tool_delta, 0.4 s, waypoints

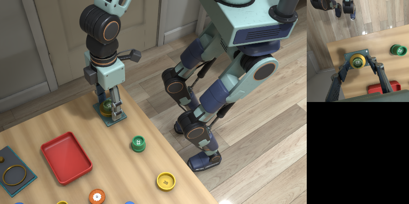R -92 688 542, 0 100 0, 61 0 -80, 67. Base. Camera 722, 4 78 63, 100 -5 0

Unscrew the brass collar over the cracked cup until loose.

R500500499501500602500 B500500500
